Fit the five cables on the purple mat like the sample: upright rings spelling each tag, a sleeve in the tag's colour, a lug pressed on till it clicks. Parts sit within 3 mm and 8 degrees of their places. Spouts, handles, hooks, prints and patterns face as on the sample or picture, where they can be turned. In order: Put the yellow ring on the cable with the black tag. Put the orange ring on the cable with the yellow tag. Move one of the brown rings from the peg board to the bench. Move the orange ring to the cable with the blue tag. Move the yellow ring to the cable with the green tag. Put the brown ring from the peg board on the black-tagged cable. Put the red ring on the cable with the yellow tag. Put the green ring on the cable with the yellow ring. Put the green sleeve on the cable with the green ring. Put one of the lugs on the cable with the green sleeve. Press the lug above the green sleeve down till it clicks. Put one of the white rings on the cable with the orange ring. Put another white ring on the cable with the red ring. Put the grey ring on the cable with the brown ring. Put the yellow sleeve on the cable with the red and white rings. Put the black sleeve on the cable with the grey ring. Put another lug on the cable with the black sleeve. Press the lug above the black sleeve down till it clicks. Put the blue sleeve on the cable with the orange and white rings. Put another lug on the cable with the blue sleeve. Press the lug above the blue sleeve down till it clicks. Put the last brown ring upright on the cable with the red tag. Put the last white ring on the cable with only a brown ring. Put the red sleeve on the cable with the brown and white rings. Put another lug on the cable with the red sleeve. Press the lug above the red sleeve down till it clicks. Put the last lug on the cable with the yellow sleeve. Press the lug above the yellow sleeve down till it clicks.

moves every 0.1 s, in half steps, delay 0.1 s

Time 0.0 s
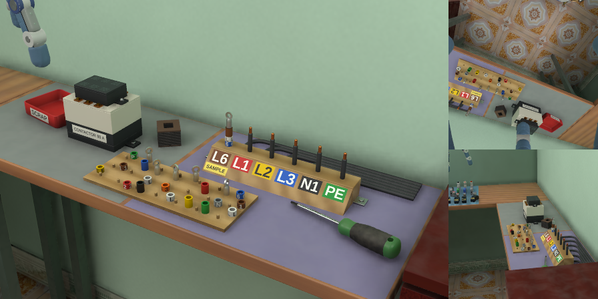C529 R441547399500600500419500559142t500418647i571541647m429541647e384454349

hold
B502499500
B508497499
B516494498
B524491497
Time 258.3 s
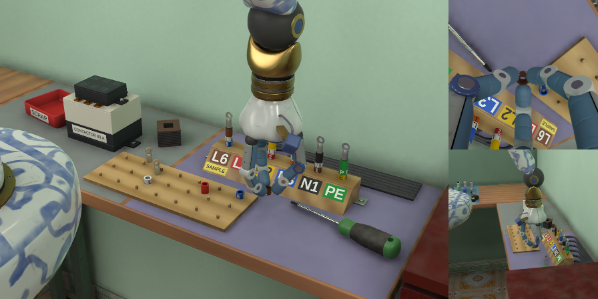C529 R520614439500600500404500530011t500486647i511506646m489507647e489486404

R487458591
R487460591e474502541
R487464591
R488470589
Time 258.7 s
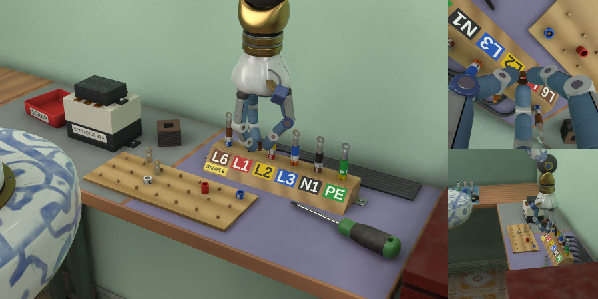C529 R517605458500600500404500530011t500486647i511506646m489507647e483485412

R490486570
R493502549
R496506524
R500502507
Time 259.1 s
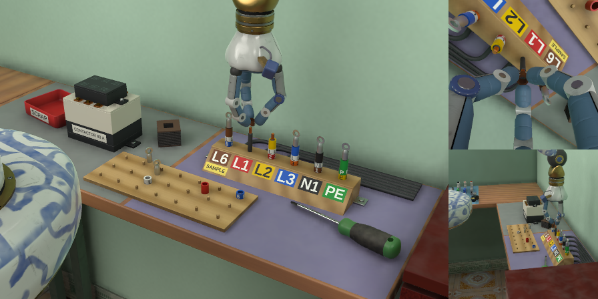C529 R515603471500600500404500530011t500486647i511506646m489507647e481489419

hold
hold
R500506500
R497510499500498500500
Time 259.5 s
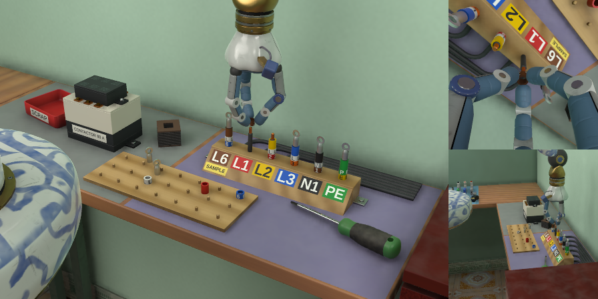C529 R515603472500600500404500530011t500486647i511506646m489507647e481489419

R498512501
R500512500
hold
hold
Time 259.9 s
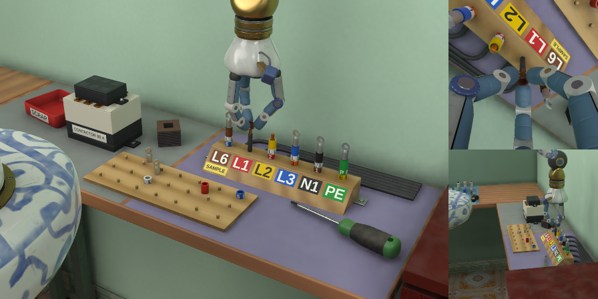C529 R515606472500600500404500529010t500486647i511506646m489507647e482490420

hold
Rt500504498i495497498m505498498
Rt500508496i491495495m509495495
Rt500511495i487493493m513493493
R500502500t500510495m513493492
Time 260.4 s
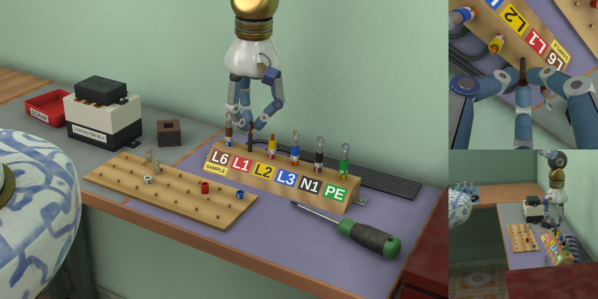C529 R515606472500600500404500529009t500487646i510506646m489507646e482491420

R500510500500498500500i488493493
R500518500500496500500
R500530500500496500500m512493493
R500536500500496500500
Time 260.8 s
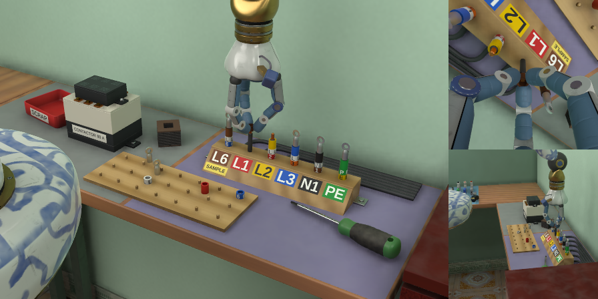C529 R515607472500600500404500527007t500488646i510506646m490506645e482492420

R500538500500496500500
R500536500
R500530500502498499500
R500522500
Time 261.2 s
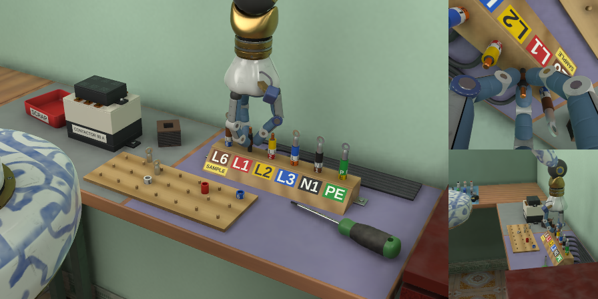C529 R515614472500600500403500525007t500488646i510506646m490506645e484496422

R500512500
hold
hold
R500498500t500507497i490495495m508494496
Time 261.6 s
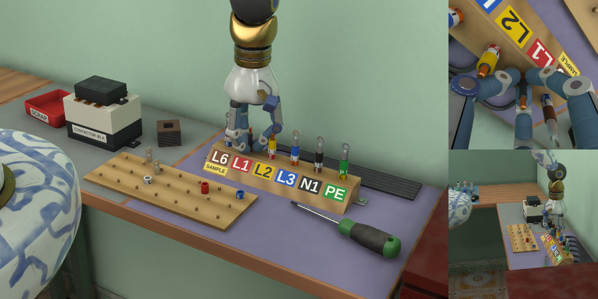C529 R515617472500600500403500524007t500488646i510506646m490506645e485497423

R500496500t500502499i497498499m503498499
Rt500499500i501500500m500501500
Rt500499500i501501500m499501500
Rt500498499i502501499m499501499
Rm499501499
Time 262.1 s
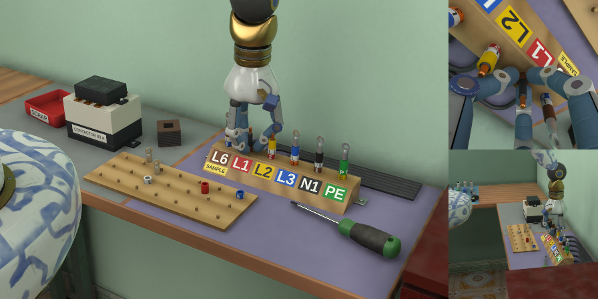C529 R515616472500600500403500524012t500486646i512507646m488507646e485497423

R501494502
R500476500t500499500
R500454500i501501500m499500500
R499434498t500499501i501501501m498500501
R493426497498498501500i502501501
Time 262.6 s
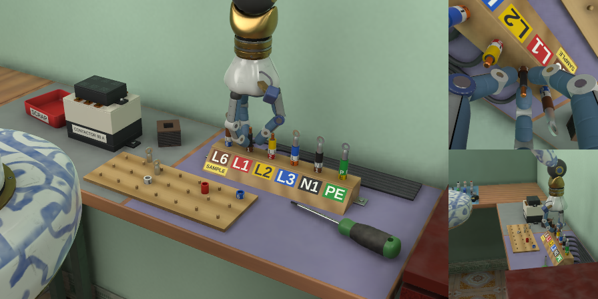C529 R515612472500600500403500525014t500485645i513507645m488508645e483494421

R472440489498490501500t500499501m498501501
R446464482498480501500
R427488475500470500500t500499500
R418504472500466500500
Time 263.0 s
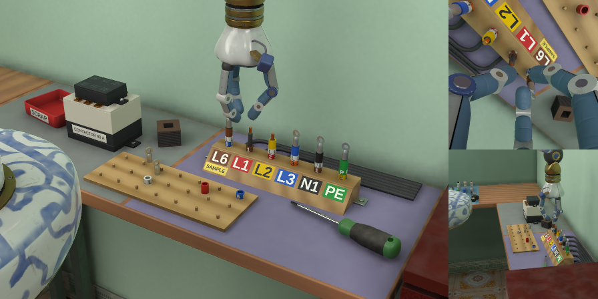C529 R510600470500600500402500518017t500483647i514508646m486508646e478484417

R412518470499464503500
R412526470499464503500
R416532473500462500500
R419538473500464500500
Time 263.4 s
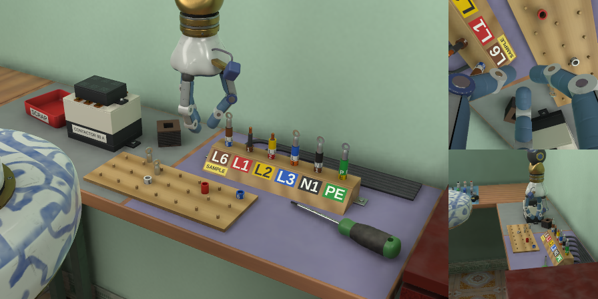C529 R492603463500600500400500492018t500483646i514508646m486509646e473479414

R423546473498464501500
R432552475499466503500
R448552481501474502500
R467546490500484500500
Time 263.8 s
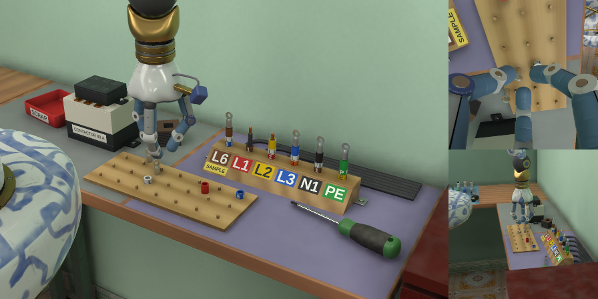C529 R477612458500600500406500467018t500483646i514508646m486509646e469479419

R485528495
R496512498500498500500
hold
hold
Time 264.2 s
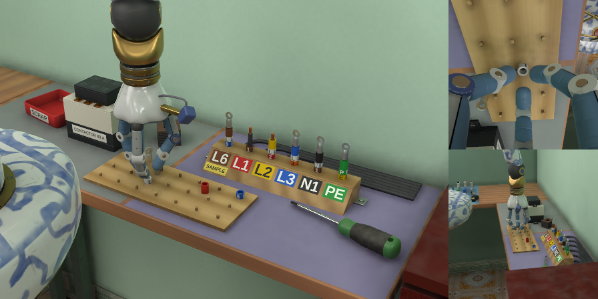C529 R472619457500600500408500460018t500483646i514508646m486509646e468482424

R501508502
R501518502
R501522502
R500518500
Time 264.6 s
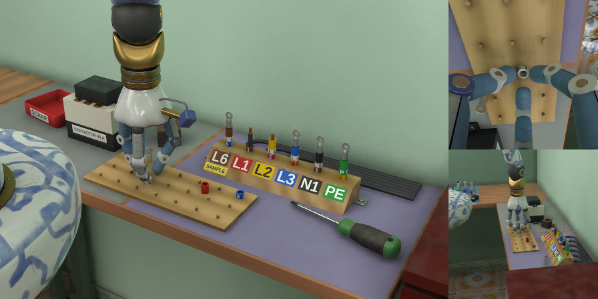C529 R472621457500600500408500460018t500483646i514508646m486509646e469484425

R499512498
hold
hold
hold
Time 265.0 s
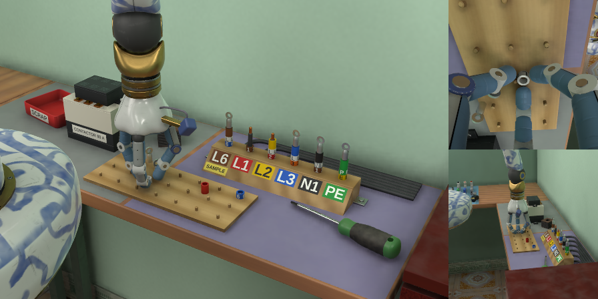C529 R472623457500600500408500460018t500483646i514508646m486509646e469485427

Rt500505500i496498500m504498500
hold
Rm504497500
Rt500505500i496498500m504497500
Rt500501499i499499499m501499499
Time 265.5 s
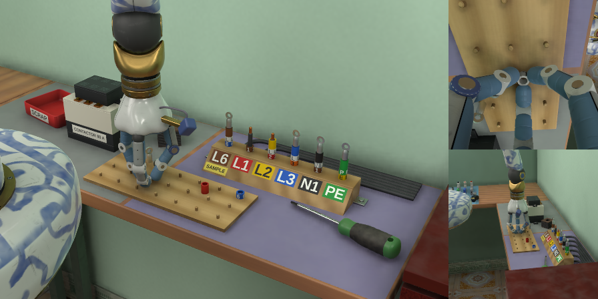C529 R472623457500600500408500460011t500487647i512507647m489507647e469485427

hold
R500498500t500500499
R500496500
R500492500
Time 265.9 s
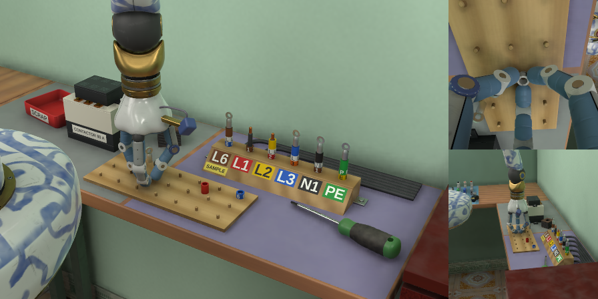C529 R472623457500600500408500460011t500487646i512507646m489507646e469485427

R500490500
R503480501500504500500
R508464502500510500500
R515454505500520500500
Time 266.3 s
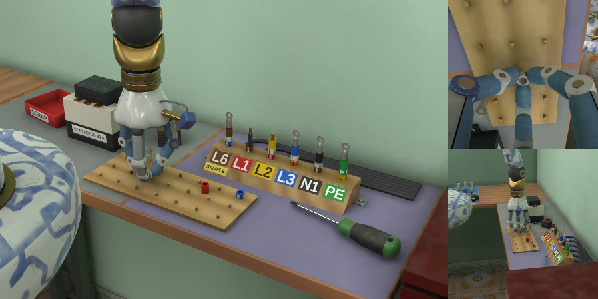C529 R473620457500600500408500462011t500486647i512507646m489507646e469484425

R521454508498530501500m501500500
R531458511498536501500e496480479
R536464512500538500500
R540468515500538500500
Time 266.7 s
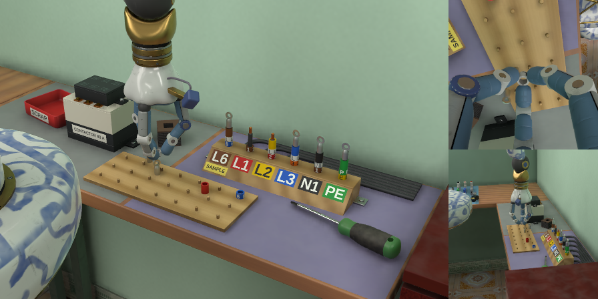C529 R478611459500600500402500482011t500486647i512507646m489507646e468478419

R545472514500540500500
R547476515500538500500
R547480515500538500500
R548482517500538500500
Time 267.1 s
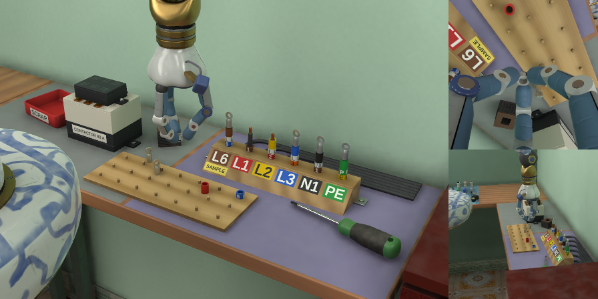C529 R487605462500600500401500510011t500486647i512507646m489507647e469477417

R548484517499538498500
R548486517499538498500
R548490517500538500500
R551492517502538499500
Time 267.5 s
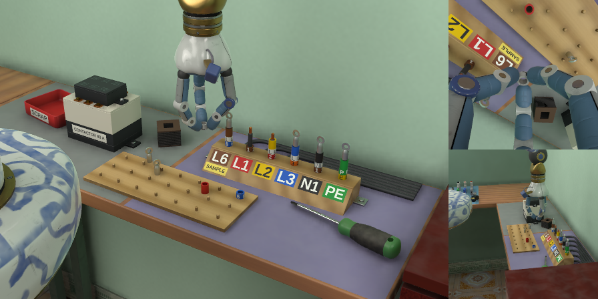C529 R497602465500600500407500537011t500486647i512507646m489507647e471479417

R551494517502538499500
R551496517499538498500
R551498517499538498500m501499499
R548506517500534500500
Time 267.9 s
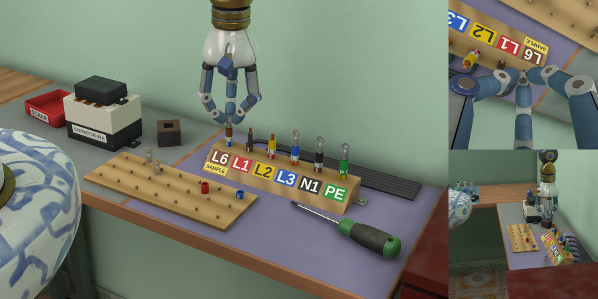C529 R508601469500600500421500561011t500486647i512507646m489507647e474482420

R544514513502526499500
R533518510502516499500
R515510505
R503502501500500500500
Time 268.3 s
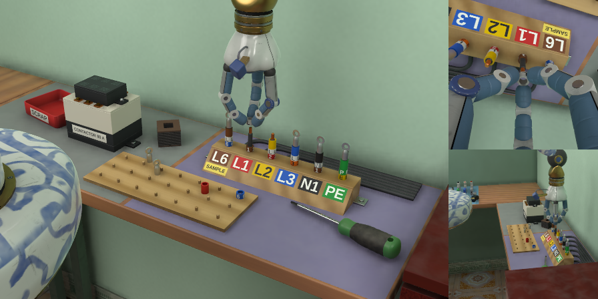C529 R515603472500600500432500573011t500486647i512507646m489507646e477488422

hold
hold
R498504501
R498508501
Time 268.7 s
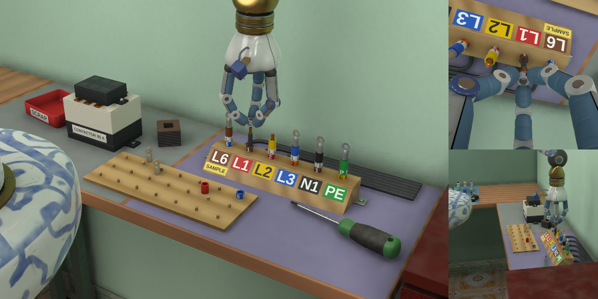C529 R515603472500600500432500573011t500486647i512507646m489507646e477489423

R498510501
R500508500
R500506500
R500504500
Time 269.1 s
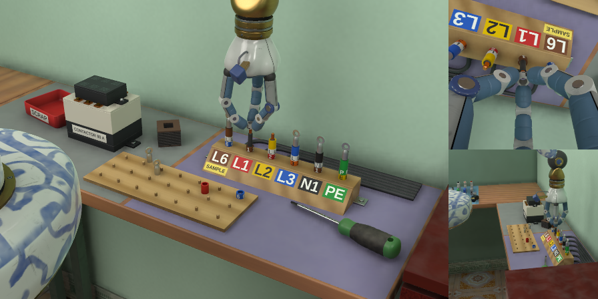C529 R515605472500600500432500573011t500486647i512507646m489507646e478489423

hold
R500502500
hold
hold
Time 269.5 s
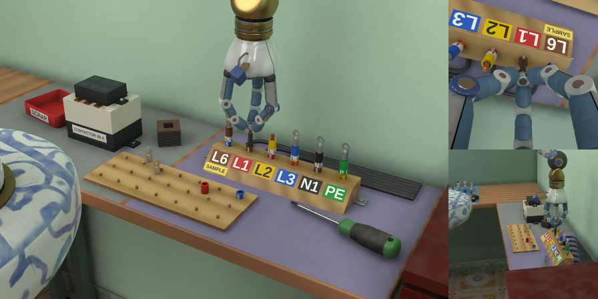C529 R515606472500600500432500573011t500486647i512506646m489507646e478490423

Rt500503499i498499500m502499500
Rt500507497i493496497m507496497
Rt500511494i487492493m513493493
R500502500t500513493i484491490m515491490
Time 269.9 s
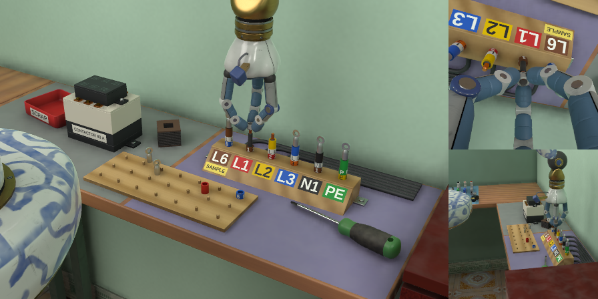C529 R515606472500600500432500573009t500488646i511506646m489506646e478490423

R500508500
R500516500m514491491
R500528500m514492492
R499536498
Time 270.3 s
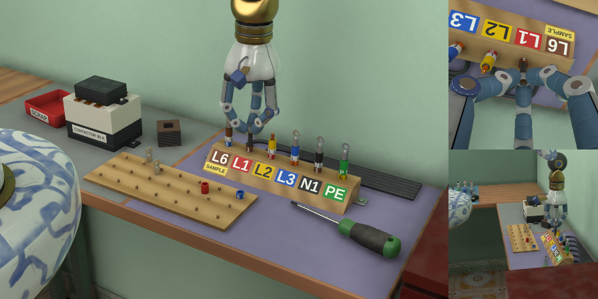C529 R515608472500600500432500573007t500488646i510506646m490506645e478491424

R499538498500502500500
R500536500
R500528500
R500520500
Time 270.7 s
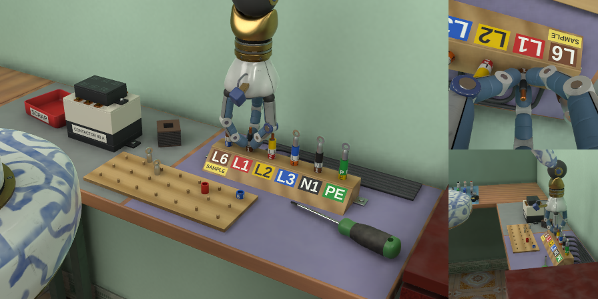C529 R515615472500600500432500574007t500488645i510506646m490506646e480495426

hold
R500512500
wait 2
R498502501t500506497i493496496m507496496
R497494499t500499500i499500500m501500500
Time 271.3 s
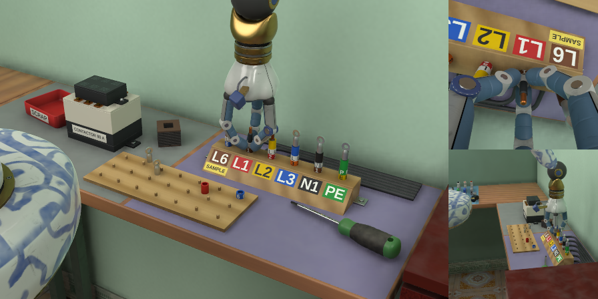C529 R515615472500600500432500574007t500489645i510506645m490506645e480496426

R499494498i501500500m499500500
Rt500499500i501501500m499501500
R500498500t500499499i502501499m499501499
hold
